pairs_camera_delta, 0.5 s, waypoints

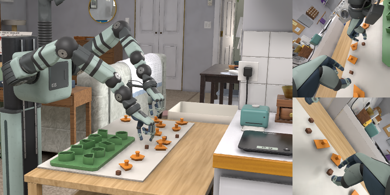R 0 166 1800, -2 99 17, 97 6 -25, 15, tips 13 20 104, 13 59 106, 5 36 62, -8 34 55. L 38 72 1957, -2 98 18, -64 -15 75, 16, tips 12 -20 104, 12 -59 105, 5 -37 62, -9 -34 55. Base. Camera 1305, 2 -98 -18

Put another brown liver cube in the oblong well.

R: position x=+3 y=+12 z=+6 rotation rx=+1.0 ry=-5.3 rz=-1.3 grip=-1 thumb thumb_x=+0 thumb_y=+0 thumb_z=+0 index index_x=+0 index_y=+0 index_z=+0 middle middle_x=+0 middle_y=+0 middle_z=+0 ring ring_x=+0 ring_y=+0 ring_z=-1 | L: position x=+0 y=+0 z=+0 grip=+1 thumb thumb_x=+0 thumb_y=+0 thumb_z=+0 index index_x=+0 index_y=+0 index_z=+0 middle middle_x=+0 middle_y=+0 middle_z=+0 ring ring_x=+0 ring_y=+0 ring_z=+0 | base forward=+0 left=+0 turn_left=+0.0
